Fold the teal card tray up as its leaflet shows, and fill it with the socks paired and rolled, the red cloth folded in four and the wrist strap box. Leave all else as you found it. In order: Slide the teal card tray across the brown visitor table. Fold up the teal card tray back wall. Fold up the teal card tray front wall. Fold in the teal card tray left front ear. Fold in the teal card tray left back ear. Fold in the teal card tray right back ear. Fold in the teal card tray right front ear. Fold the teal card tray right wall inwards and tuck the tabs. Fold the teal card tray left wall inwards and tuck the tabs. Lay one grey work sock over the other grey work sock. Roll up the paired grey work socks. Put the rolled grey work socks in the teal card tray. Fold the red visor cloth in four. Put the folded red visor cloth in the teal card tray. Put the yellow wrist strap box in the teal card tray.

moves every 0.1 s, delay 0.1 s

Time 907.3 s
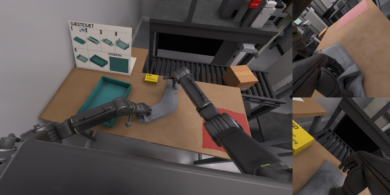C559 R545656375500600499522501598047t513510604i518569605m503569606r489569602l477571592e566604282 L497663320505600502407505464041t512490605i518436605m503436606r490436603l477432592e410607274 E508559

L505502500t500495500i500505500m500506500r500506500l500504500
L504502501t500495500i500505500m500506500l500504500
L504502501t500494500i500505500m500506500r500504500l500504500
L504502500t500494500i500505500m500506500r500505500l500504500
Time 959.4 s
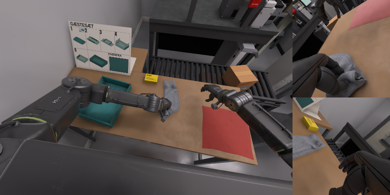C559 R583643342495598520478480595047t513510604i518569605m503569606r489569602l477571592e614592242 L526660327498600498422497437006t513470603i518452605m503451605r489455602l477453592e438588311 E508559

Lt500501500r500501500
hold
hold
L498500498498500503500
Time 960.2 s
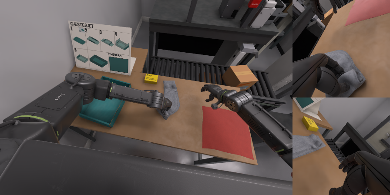C559 R583643342495598520478480595047t513510604i518569605m503569606r489569602l477571592e614592242 L526660326489599491423486438017t513476605i518447606m503446605r489449602l476448593e442585313 E508559

L496500496499500501500i500489500m500490500r500491500l501491499
L495500496502500498500m500493500l501494499
L495501495504500495500i500495499m500494500
L494502495506500492500e485507494
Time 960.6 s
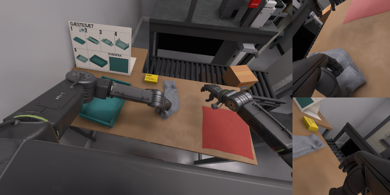C559 R583643342495598520478480595047t513510604i518569605m503569606r489569602l477571592e614592242 L525660325486598489423482438035t513484604i518435605m503436605r489438602l477436592e442584314 E508559

L494503495509500489500e480511490
L495503496511500486500i499500500m500499501
L495504496513500485500i499502501m500500501
L496505497513500484500t500497500i500500501m500498501r500501500l500502500
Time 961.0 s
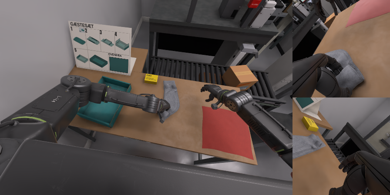C559 R583644342495598520478480595047t513510604i518569605m503569606r489569602l477571592e614593242 L524661324497600498422497438038t513484604i517433604m503434605r489437602l477435592e437587311 E508559

L496505497513500484500t501487498i500505500m500502500
L497504498509500488500t502478495i500511499m500505499r500502500
L498502498506500492500t502478494i500512498m500506499l500502500
Lt501489497i500508499m500505499r500504500l500503500
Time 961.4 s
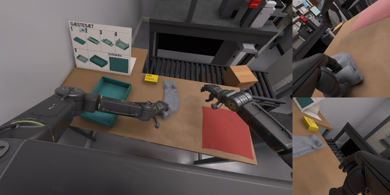C559 R583644343495598520477480595047t513510604i518569605m503569606r489569602l477571592e614593242 L524662324512599510423516438019t514470602i517439605m503437604r489438602l477436592e430594305 E508559

Lt499500500m500503500r500505500l500505500
Lt499505502i500501500r500505500
Lt499506502m500501501l500504500
Lt499505502i500499501
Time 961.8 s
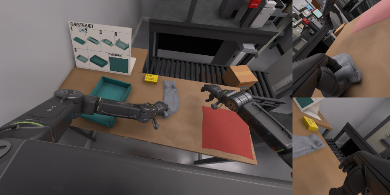C559 R583644343495598520478480595047t513510604i518569605m503569606r489569602l477571592e614593242 L524662324514598512423518439013t514467601i517443604m503440604r489442603l477441592e429596303 E508559

Lt500505502r500502500
hold
Ll500501500
Lr500502500
Lt500501500l500501500
Lt500499500m500501500
Lt501488496i500506498m500504499
L500501501501500499500t503474489i500514496m500508498
L501501501501500498500t505465480i499520493m501512497l500501500
